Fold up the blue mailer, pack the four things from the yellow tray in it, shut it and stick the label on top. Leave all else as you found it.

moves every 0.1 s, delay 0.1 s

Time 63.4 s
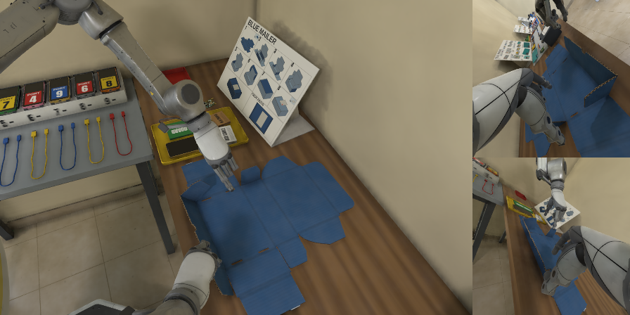C547 R477673322510594532526466591027t515521622i517580624m507547580r490544571e466654197 L486670393525596515451499587073t509510633i525389635m504454594r487456587e401568435

Li500501501m500501505r500501505
Li500503501m500500505r500501504
Li500501501m500500505r500501504
Li500498499m500500505r501500504
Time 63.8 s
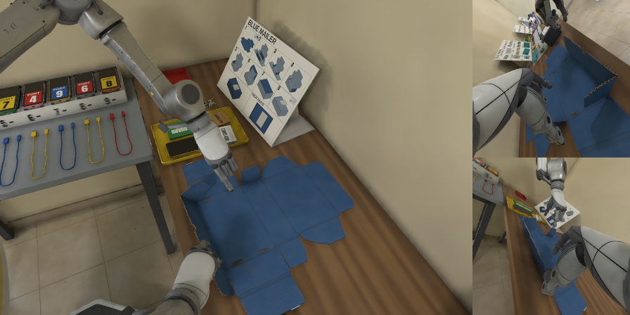C547 R477673322510594532526466591027t515521622i517580624m507547580r490544571e466654197 L486670393525596515451499587072t509510633i525390636m504454600r487457593e401568435

Li500498499m500500505r501500505
Li500498499m501500505r500500505
Li500501501m501500505r500500504
L500499500i500503501m500500505r500500504
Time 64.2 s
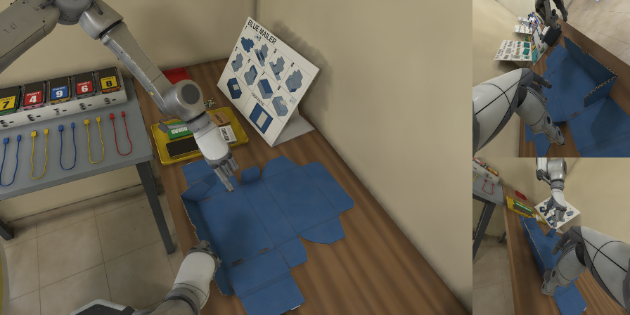C547 R477673322510594532526466591027t515521622i517580624m507547580r490544571e466654197 L486670393525596515451499587073t509510633i525388634m505455606r488457599e401568435

L500500500i500502501m500500505r500500504
Li500498499m500499505r500500505
Li500498499m500499505r500499505
Li500498499m500498505r500499505
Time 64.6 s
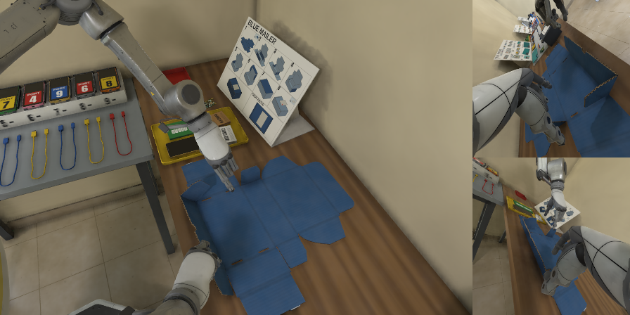C547 R477673322510594532526466591027t515521622i517580624m507547580r490544571e466654197 L486670393525596515451499587073t509510633i525389635m505454614r488456606e401568435

Li500501501m500498505r500499505
R501503500 L499505500i500503501m501498505r500499505
R505509502 L500516500i500501501m500498504r501498505
R509515504 L500525500i500498499m500498504r500498505
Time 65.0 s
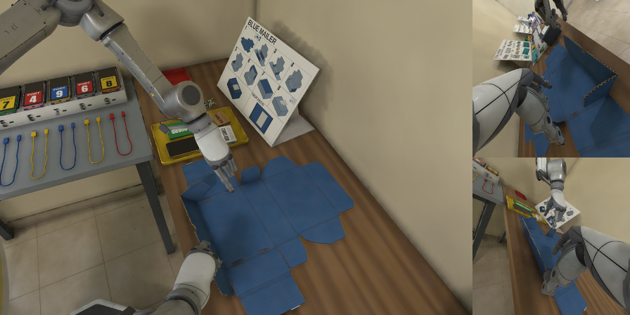C547 R478675322510594532526466591027t515521622i517580624m507547580r490544571e466654197 L486673393525596515451499587074t509510633i525390635m506451620r488455612e401571435

R510517504 L500528500i500498499m500498504r500498505
R509517504 L499527500i500499500m500498504r500498504
R509516504 L497526499i500502501m500498504r500497504
R509515504 L498523499i500501501m500498504r500497504
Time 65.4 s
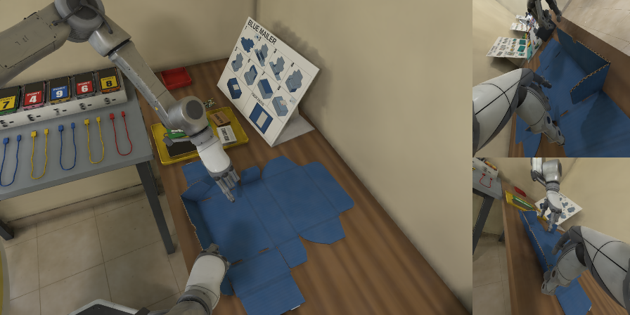C547 R482682324510594532526467591027t515521622i517580624m507547580r490544571e465656199 L486685393525596515451499587076t509510633i525388635m506448625r489452618e403581436

R508515504 L498521499i500499500m500498504r500497504
R506512503 L499518500m501498504r500498504
R502506501 L499516500m501497504r500498504
R500501500 L499514500m501497504r500497504
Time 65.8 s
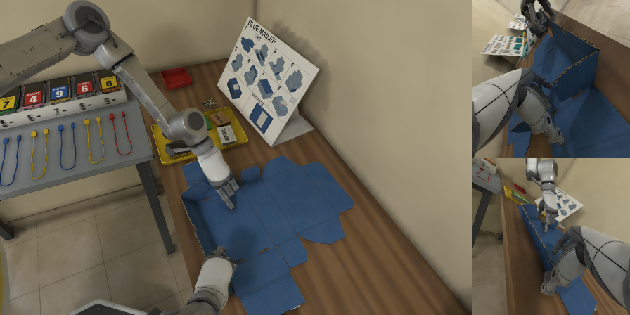C547 R485687326510594532526466591027t515521622i517580624m507547580r490544571e465657200 L486693393525596515451499587078t509510633i524387635m506445631r489448623e403589436

L498514500i501501500m500497504r500497504
L499515500501500500500i502503501m500497503r500496504
L500514500i505506502r500496504
Li508507503m500497502r500496503
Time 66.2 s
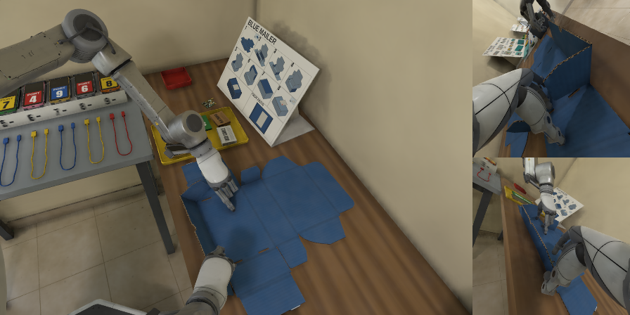C547 R485687326511594532526466591027t515521622i517580624m506547580r490544571e465657200 L485694393528595512452503587080t509511633i522385634m506443634r488444629e400594437

Lm500495504r500497502
Li508508503m500493504
Li507509503m500492505r500499501
Li507509503m501489505
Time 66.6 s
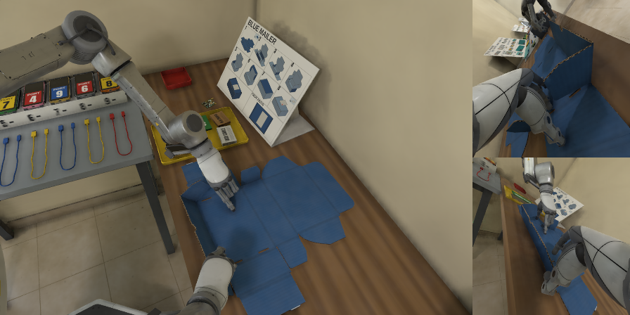C547 R485687326511594532526466591027t515521622i517580624m506547580r490544571e465657200 L486694393528595511451504587080t509511632i524387635m506444634r488441631e400594437

Li507510503m501487506
Li507511503m502485506
R502499500
hold
Li500502500m500498501
Li499503501m499497502
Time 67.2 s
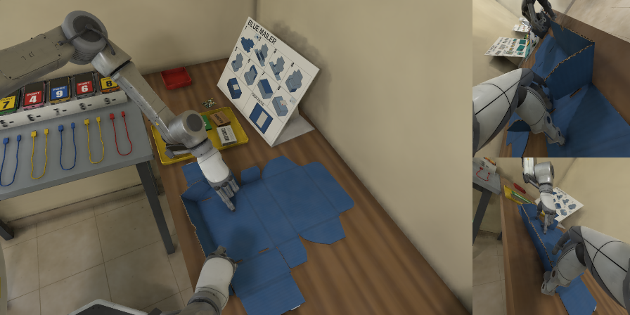C547 R485687326511594532526466591027t515521622i517580624m507547580r490544571e465657200 L486694393528595511451504587081t509511633i525386634m507442635r488440631e400594437

Li499504501
R501500500 Li500507502m499496503
R504499501 Li502507502m500495504
R507497502 Li504507502m501494504
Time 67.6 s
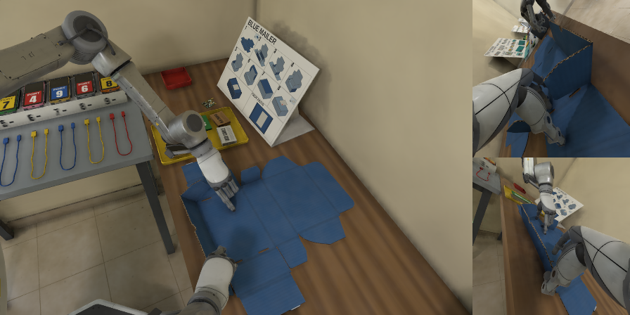C547 R485687326511594532526466591027t515521622i517580624m507547580r490544571e465657200 L486694393528595511452504588081t509511633i523386634m505443634r488440631e400594437

R511493507500495501500 Li507507502m503493504
R515488512500488500500 Li508507502m503491505
R515485517500484500500 Lm504490505
R512485521500483501500t500501500 Li507508503m503489505
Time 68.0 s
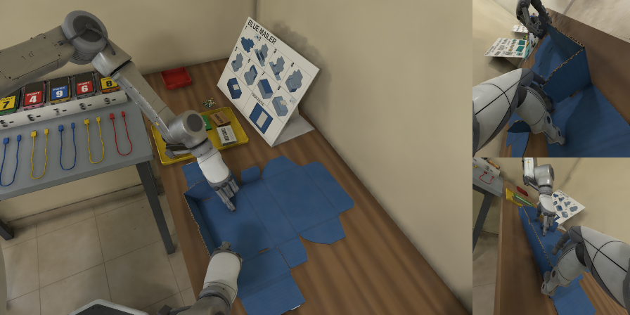C547 R490684329507594533516466593027t515520622i517580624m507547580r490544571e478646203 L486694393528595511452504587080t509511633i525386634m507443635r488440631e400594437

R505487525500483501500 Lm501487505
R499489528500484500500 Lm499486505
R491493528500483500500t501503500 Li505509502m498485506
R484497527500483501500t501505499 Li505510503m497485506
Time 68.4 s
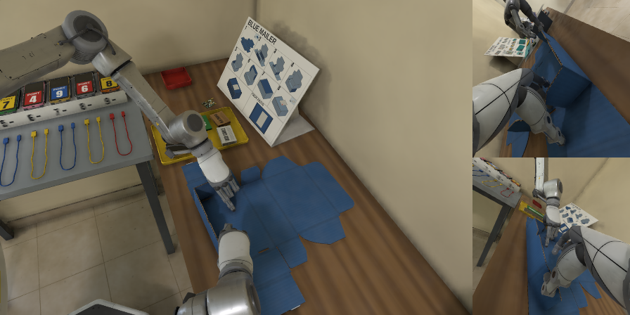C547 R491679340499594533493467594030t514517623i517580624m507547580r490544571e493632214 L486694393528595512451504587081t509511633i525386634m507442635r488440631e400594437

R479501523500483501500t501507499 Li505509503m497487505
R475505520500483501500t502511499 Li505507502m499488505
R477508513500488500500t501507499 Li505509502m501490505
R479509506500494500500 Li505508502m503493504
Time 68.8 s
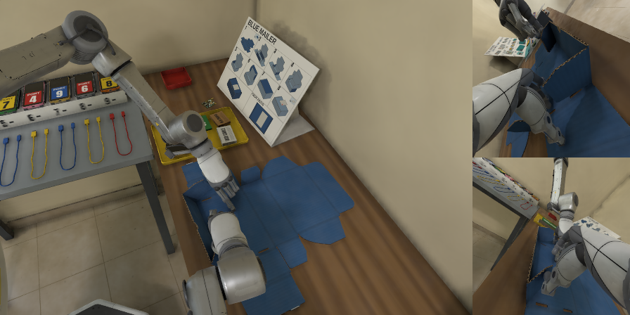C547 R482680348491594532471467590025t515522622i517580624m507547580r490544571e501625225 L486694393528595512451504587081t509511633i525388635m505440635r488440631e400594437

R486508501 Lm503494504
R493503500500499501500t500501500 Li504505502m503496503
R504492500t500499501 Li503502501m503496503
R513481500t500498501 Li503498499m502497503
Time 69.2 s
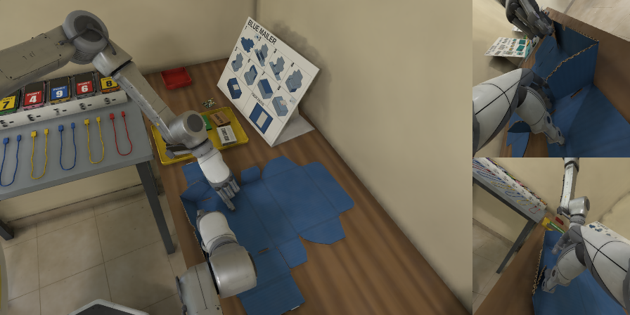C547 R477683349489594531468467589022t516525621i517580624m507547580r490544571e501626226 L487694392528595512451504587080t509511633i526389635m507441635r488440631e400594437

R519475495t500497501 Li502496499m501497503
R522475488 Li501495498m499498503
R526482488t500498500 Li500493497m498498503
R532492491500500500500 Lm498498503
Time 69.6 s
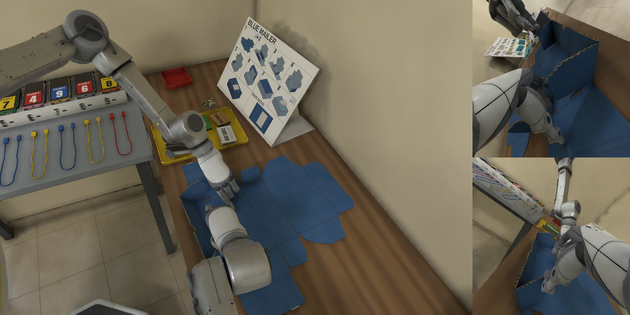C547 R486673346489594532468467589025t515523622i517580624m507547580r490544571e505611223 L486694392528595512452503587080t509511633i525388635m507441635r488440631e401594437

R540499493t500499500 Lm498498503
R547499492 Li504493497m500498503
R550500492 Li506493498m501497503
R550503491 Li508494498m503496503
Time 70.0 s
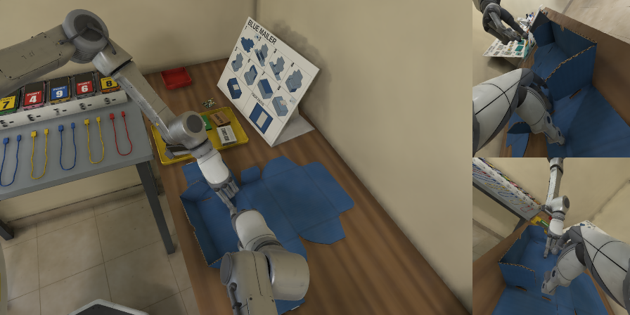C547 R503672342490594532468466589026t515521622i517580624m507547580r490544571e505607223 L486694392528595513452503588080t509511633i523387635m505442635r488440631e401593437

R546513494 Li509495498m503496502
R540523497 L497514502i507502500m503495503
R535531499 Li505506502m503495503
R533534499e498524522 Li503510503m502494504
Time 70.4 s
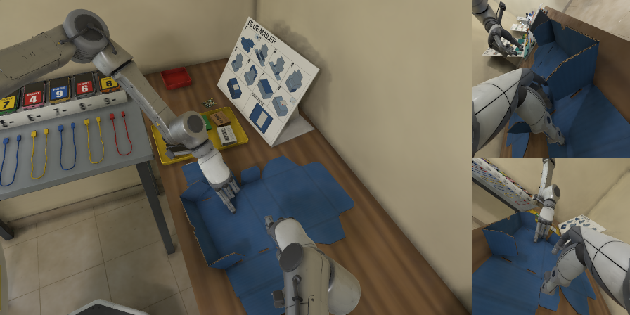C547 R522679340489594532468466588026t515521622i517580624m507547580r490544571e504617227 L487694392528595513451502587082t509511633i527384633m507442635r488440631e401593437

R529532499e498521523 Li501510503m500494504
R524527499e498518521 Li499510503m498494504
R514523499e497515515 Li498509503m498492504
R505519501e497512511 Li498508503m497491505
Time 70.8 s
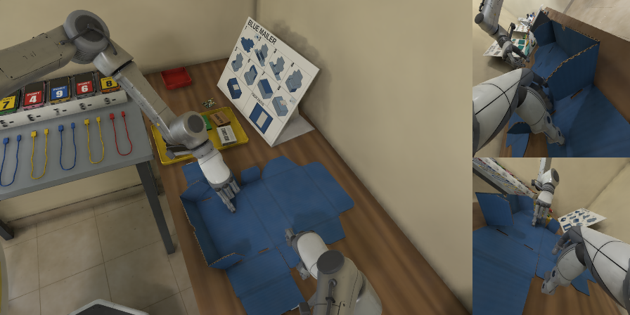C547 R534691339489594532468466588026t515521622i517580624m507547580r490544571e503625235 L487694392528595512452503587080t509511633i525386634m506443634r488440631e401594437

R499513503e498507507 Li499507502m498490505
R497506505 Li500509503m500489505
R496502509 Li502513504m503489505
R493502514 Li504513504m503489505
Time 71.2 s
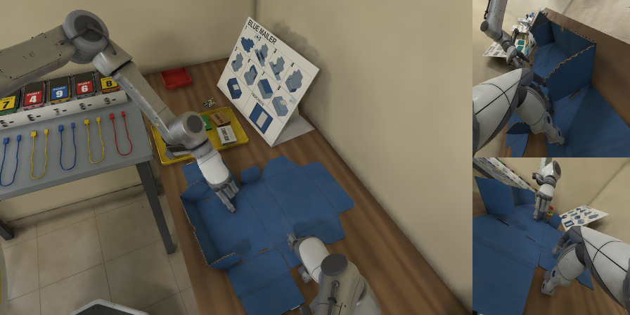C547 R534695340489594532468467589026t515522622i517580624m507547580r490544571e503626237 L486694392528595512452503588082t509510633i523384633m505442634r488440631e401594437

R494502512 Li505516505m503489505
Rt500500501 Li505516505m504490505
R497499504
R497495503t501504501 Li504516505
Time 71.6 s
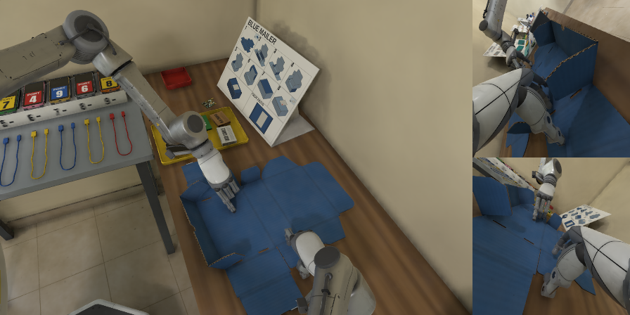C547 R533695343490595531468467589030t514517622i517580624m507547580r490544571e503626239 L487694392528595512452503587081t509510633i526385634m507442634r488440631e401594437

R498492503t501505500 Li503515504m501490505
R498489504t501507500 Li502514504m499490505
R497486505t502508499 Li501516504m498490505
R497485506t502510499 Li500516504m498490505
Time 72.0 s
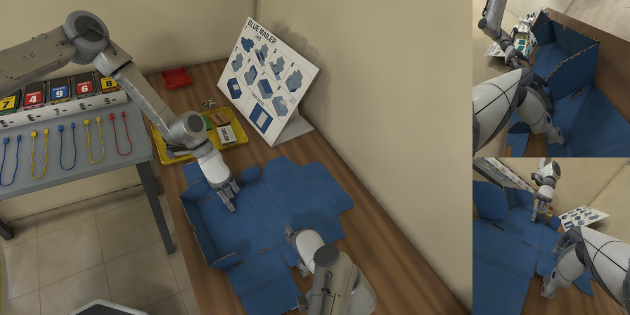C547 R532692343490594531468467589032t514516623i517580624m507547580r490544571e504624237 L487694392528595512451504587081t509510633i526385634m507442634r488440631e400594437

R496485508t502511498 Lm497490505
R494485511t502511498e504491505 Li502513504m499490505
R493487513t502511498 Li503511503m501489505
R492489514t502512499 Li505510503m503489505
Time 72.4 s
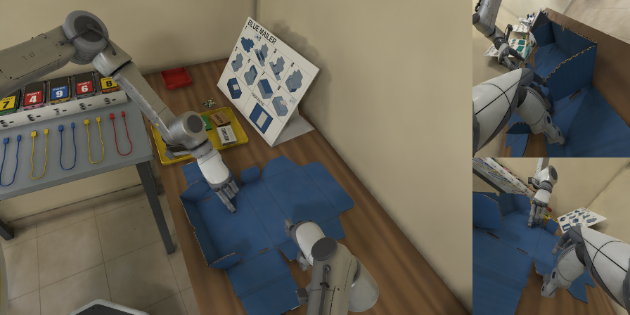C547 R531685345490595531468467589030t514518622i517580624m507547580r490544571e505620238 L486694392528595512451503587081t509511633i524385634m505442634r488440631e401594437

R495495509t502512499 Li505513504m503489505
R498502501
R504516488 Li500503501m500498502
R509528476t501504501 Lm500498503
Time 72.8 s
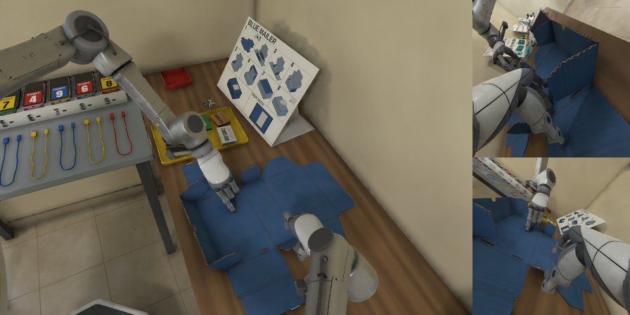C547 R531683346490595531468467589021t516526620i517580624m507547580r490544571e505620237 L487694392528595512451503587081t509511633i525385634m507442634r488440631e401594437

R508531479t500502502 Lm500497503
R505526489t500498502 Li501503501
R501516499t499494501e498508507 Li502502501
R498506505t499493500 Li503502501m501496504
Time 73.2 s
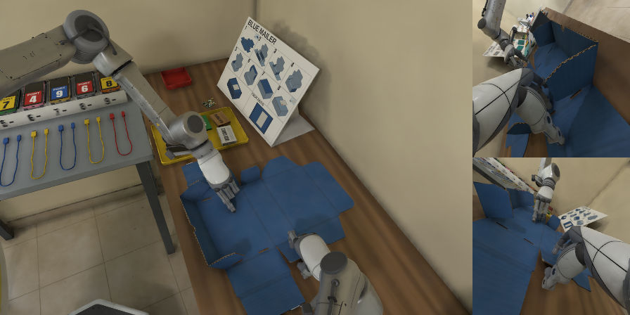C547 R534695339489594532468466589020t516527622i517580624m507547580r490544571e503627237 L486694392528595512452503588081t509511633i524386634m506443634r488440631e401594437

R495500511 Li504502501m502496504
R492500516 Li504505502m502496504
R492499516t500498500 Li504508502m502495504
R494497512 Li504509503m501494504
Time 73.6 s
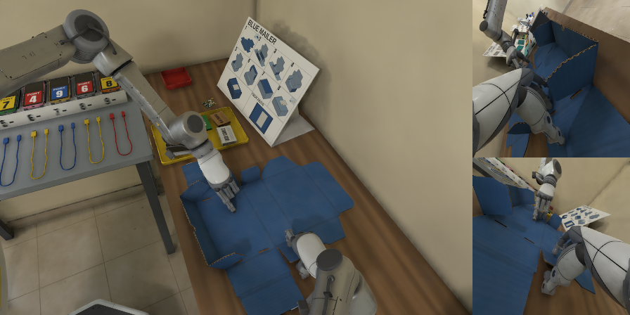C547 R532695344489594532468467589026t515521622i517580624m507547580r490544571e503627240 L487694392528595513452503588081t509511633i525385634m507442635r488440631e401594437

R496492508 Li503512503m500493504
R497487507 Li503510503m499492504
R495481511t500501500e505488504 Li503511503m499490505
R492478516e506486506 Li504507502m499489505
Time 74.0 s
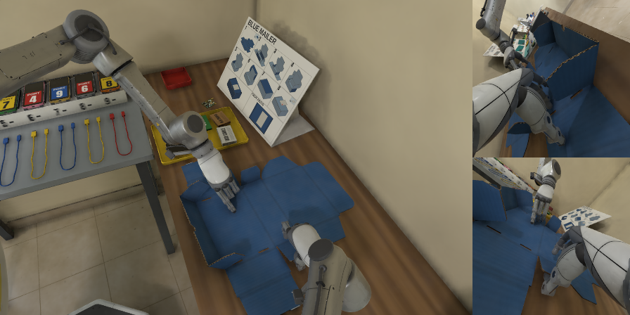C547 R530691347489594532468467589027t515520622i517580624m507547580r490544571e504624240 L486694392528595512451503587081t509511633i525385634m506442635r488440631e401594437

R490480521e505488510
R489485523e504492514 Lm501488505
R488491526e502496518 Li505507503m502489505
R487498528t500502500e501500522 Li506507503m503490505
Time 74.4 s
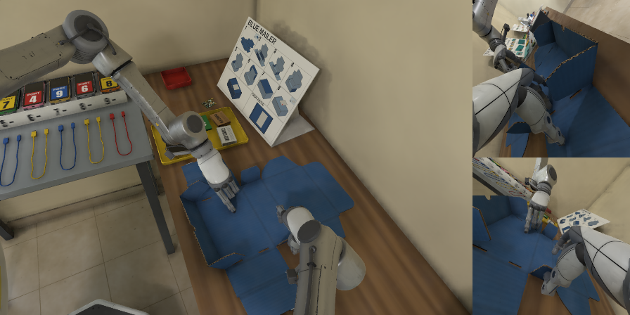C547 R526684356489594532468467589027t515520622i517580624m507547580r490544571e506620245 L486694392528595512451503587082t509511633i525383633m506441635r488440631e401594437

R487508528e499506525 Lm503492504
R487516526e496511524 Li505509503m503493504
R489523521e494515522 Li504511503m501495504
R492525516 Li503512504m500496503
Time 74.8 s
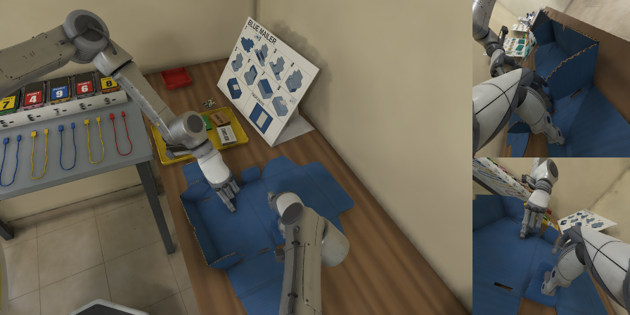C547 R521688367489594531468467589027t515521622i517580624m507547580r490544571e505623255 L487694392528595512451503587082t509511633i526384634m508441634r488440631e401594437

R495519509t500502500 Li501514504m498497503
Li501514504m498497503
R501495497 Li501516504m498497503
R504481492t500500501
